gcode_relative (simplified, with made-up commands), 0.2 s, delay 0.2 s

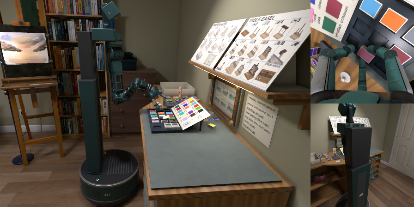R 411 -184 873, 47 -3 -88, -88 -2 -47, 34, tips 0 -29 152, 20 11 153, -20 12 154. Base. Camera 195 -1528 1361, 12 94 -32, 99 -12 3

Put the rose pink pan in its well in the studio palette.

G91 G1 X0.9 Y-0.3 Z-0.6 A2.0 B1.9 C0.0 S18.5
